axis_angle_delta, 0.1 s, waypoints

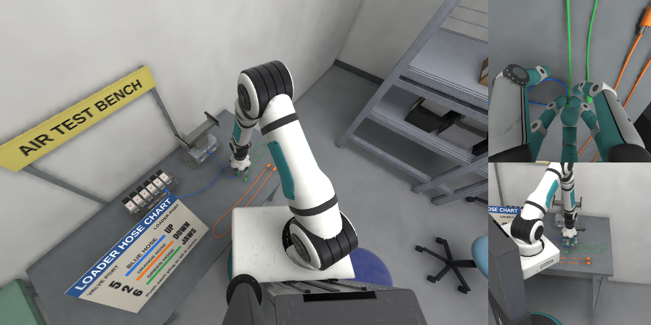R 462 187 890, 0 0 -100, -100 -9 0, 42, tips 0 -60 146, 21 -7 146, 4 6 146, 12 -17 93, -12 -6 150. Base. Camera 8 186 1797, 48 -2 -88, -4 -100 0

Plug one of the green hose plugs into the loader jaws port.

position: 0.1 0.0 0.2; rotation: 0.46 0.18 -0.87 0.3; gripper: 4.0; index: 0.1 0.0 0.1; middle: -0.9 -0.7 -0.6; ring: 0.0 0.0 0.1; little: 1.0 0.5 -0.5
base: 0.0 0.0 0.0
